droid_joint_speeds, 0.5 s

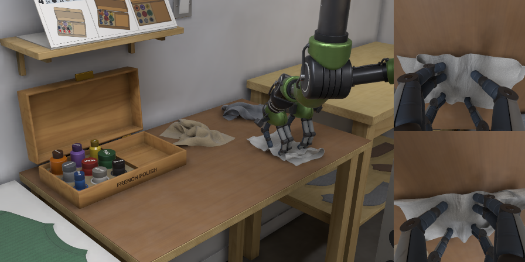R joints -25 -13 87 -24 -39 -131, 389 -87 837, -1 13 -99, -99 12 2, 46, tips 0 -30 144, 12 33 146, -12 32 146. L joints -36 -5 79 -22 -39 -135, 401 -4 837, -4 -11 -99, 99 -12 -2, 45, tips 0 30 144, 12 -33 145, -12 -31 146. Torso joints 826. Base. Camera -589 1169 1527, 71 -59 -39, -64 -77 1

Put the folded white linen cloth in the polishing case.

[0.02, 0.02, -0.02, 0.01, 0.00, -0.02, 0.85, 0.000, 0.004, 0.002, 0.000, -0.007, 0.000, 0.000, -0.008, 0.000, 0.01, 0.02, -0.02, 0.01, 0.00, -0.02, 0.86, 0.000, -0.003, 0.002, 0.000, 0.006, 0.001, 0.000, 0.007, 0.001, 0.000, 0.000, 0.000, 0.000]
